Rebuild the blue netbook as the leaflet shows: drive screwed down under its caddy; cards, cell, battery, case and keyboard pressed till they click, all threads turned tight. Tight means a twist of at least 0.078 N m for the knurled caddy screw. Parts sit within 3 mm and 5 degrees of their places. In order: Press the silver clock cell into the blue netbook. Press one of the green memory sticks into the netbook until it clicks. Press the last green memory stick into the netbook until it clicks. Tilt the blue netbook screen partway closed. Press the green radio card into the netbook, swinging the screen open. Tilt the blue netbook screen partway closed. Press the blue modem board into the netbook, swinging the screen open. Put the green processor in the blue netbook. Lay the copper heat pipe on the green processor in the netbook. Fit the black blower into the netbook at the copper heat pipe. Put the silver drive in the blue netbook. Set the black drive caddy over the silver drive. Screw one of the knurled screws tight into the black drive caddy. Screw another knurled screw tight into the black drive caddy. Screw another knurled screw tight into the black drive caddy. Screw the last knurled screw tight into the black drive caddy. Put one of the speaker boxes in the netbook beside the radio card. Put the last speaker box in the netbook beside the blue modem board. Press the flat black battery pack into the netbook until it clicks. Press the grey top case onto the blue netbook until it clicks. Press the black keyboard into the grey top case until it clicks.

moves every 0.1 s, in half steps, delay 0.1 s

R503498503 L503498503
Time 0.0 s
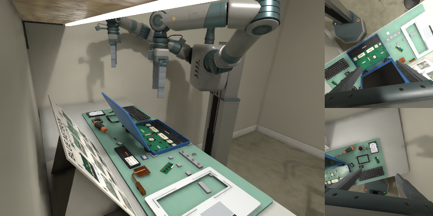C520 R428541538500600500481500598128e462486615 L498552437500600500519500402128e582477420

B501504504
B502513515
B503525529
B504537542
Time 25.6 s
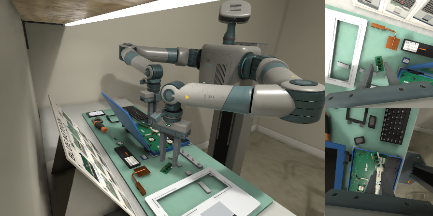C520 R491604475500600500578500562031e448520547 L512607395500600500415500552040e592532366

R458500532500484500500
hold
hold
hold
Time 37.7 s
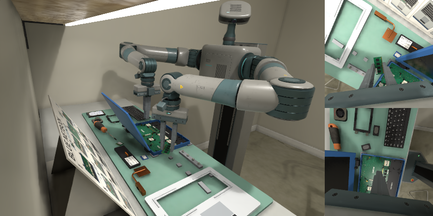C520 R482595473500600500583500556013e448518549 L511602413499600499403499523029e585532368

R366426516474502475500 L491498641502422499500
R364426512461506461500 L491500641500422500500
R362428507447508447500 L490508639502422499500
R361428498441508440500 L490516633502426499500
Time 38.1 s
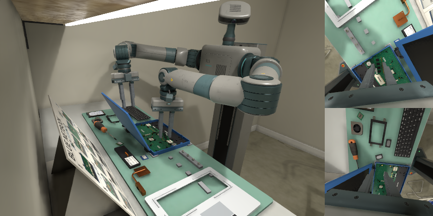C520 R458582475517597484584494555038e446517568 L508601437500600499403500476029e569532375

R364430487441508442500 L494528604502442499500
R374432475448508450500 L498532571502460499500
R405444460462506465500 L502524535500478500500
R442456444478504480500 L503512514
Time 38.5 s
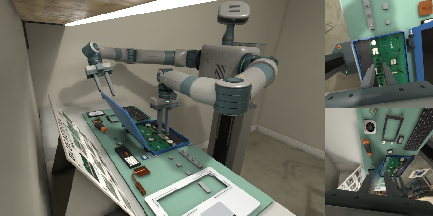C520 R433569472548574452582483555038e446529576 L507607454501600500417500445029e555538385

R490472429490502491500e496496423
R529486420
R547496424
R548498432
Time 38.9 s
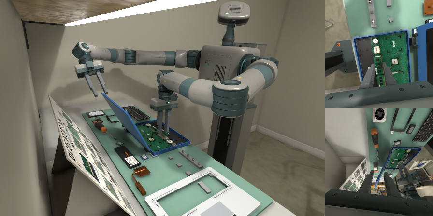C520 R432566462551569449581481555038e446528568 L507607455500600500417500444029e554538385

R533498456
hold
R508498493
hold
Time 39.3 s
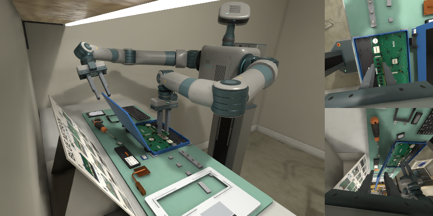C520 R437566454550570449582482555038e446528563 L507607455500600500417500444029e554538385

hold
hold
hold
R504498499
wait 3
L502512499501500502500
L502524499
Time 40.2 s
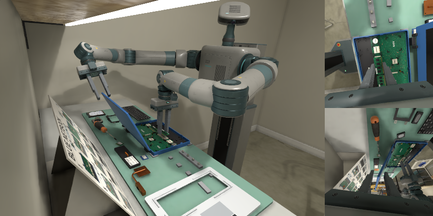C520 R437566454550570449582482555038e446528562 L507607455500600500417500444029e554538385

L504530499
R504498499 L502526499
L502520499
L502518499
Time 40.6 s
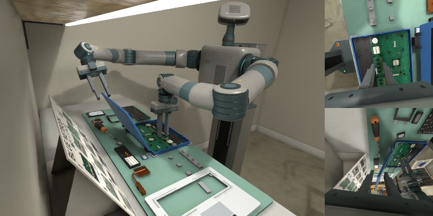C520 R437566454550570449582482555038e446528562 L507612455500600500417500444029e555541385

hold
hold
L502506499
L503500501
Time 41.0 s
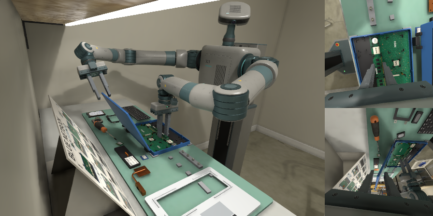C520 R438566454550570448582482555038e446528562 L507612455500600500417500444029e555542385

L503498501
hold
hold
L503498501501500502510
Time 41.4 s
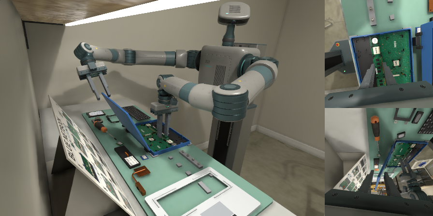C520 R437566454550570449582482555038e446529562 L507612455500600500417500444029e555542385

L503498501501500502507
hold
L502498499500500500500
L502494499
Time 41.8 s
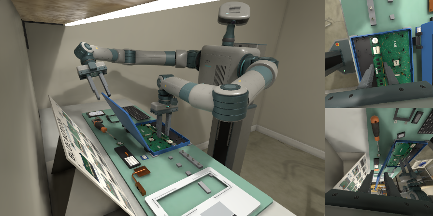C520 R437566454550570448582482555038e446528562 L507612455500600500417500444036e555542385

L502476499
L503456497
L510446480500494500500
L518448455500486500500
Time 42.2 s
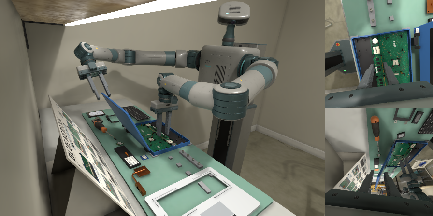C520 R437566454550570449582482555038e446528562 L507609455500600500417500444036e555540385

L527462416500474500500
R507496502 L535472384500468500500
R524490513497500503500 L535484360500464500500
R545480526496500508500 L532492351500466500500e616488439
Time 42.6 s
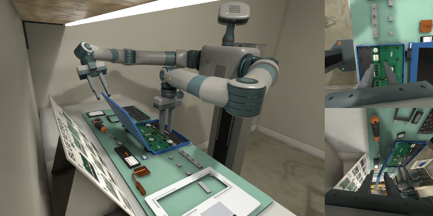C520 R437566454550570448582482555038e446528562 L510602443500600500425500434036e565535377

R569472544492498513500 L521498350500470500500
R586466556489498517500 L512498349500474500500
R600472566487498517500 L498498350500478500500
R603480569488498519500 L483498351498482501500
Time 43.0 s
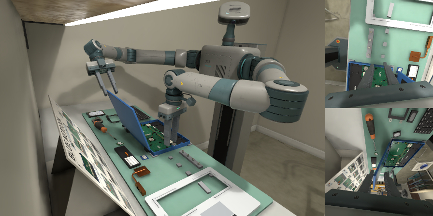C520 R446562460545571445583490555038e446527576 L514601417500600501438501421036e585533368

R603490569486498520500 L460498364498486501500
R603502569486498520500e524498602 L433500384498488501500
R603516568485500518500 L404500432
R598528567487498517500 L382498485e393496540
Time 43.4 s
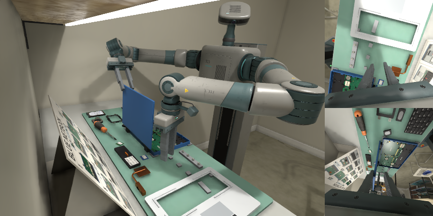C520 R464560471536571439583505556038e449526596 L509601392500600501447501415036e590533366

R587532558488498515500 L375498542e375496553
R568528548491498512500 L378496580e370498563
R544518529 L387498606e372500569
R522506513499498503500e503506509 L395498618e380498574
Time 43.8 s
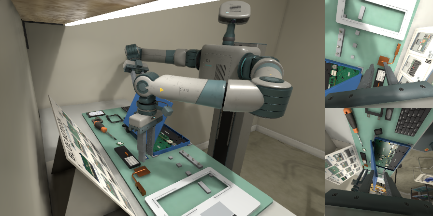C520 R478565481529569434582518555038e455527610 L489601394500600501448501415036e572533374

L404498623e385504581
L411496625e394502584
L418504629e397510592
L425510624e409508590
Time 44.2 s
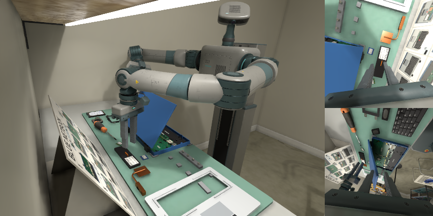C520 R481566483528569434581520555038e455527612 L469601417500600500448501415036e547533391

L439516604
L458522574
L479516542
hold
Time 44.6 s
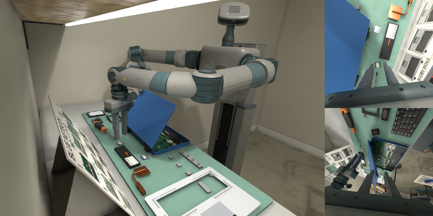C520 R481566483529569434581519555038e455528612 L459603433500600500448500415036e538534400

hold
L502498499500502500500
hold
hold
